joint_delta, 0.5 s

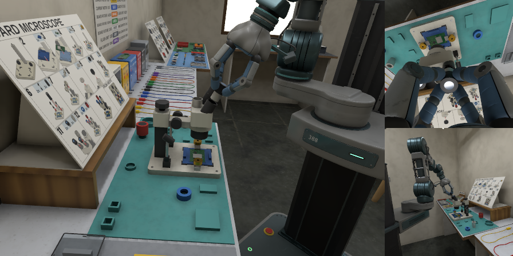R joints 90 -111 -14 132 33 46 8, 367 -197 1030, 30 -29 -91, 91 -19 36, 24, tips 0 -21 157, 22 0 157, 0 21 157, -21 0 157. Torso joints 590. Base. Camera 868 204 1215, -64 -63 -43, -72 69 7

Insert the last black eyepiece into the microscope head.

R504508505517483468508485t500506497i489499495m500489495r512499495 B500500500
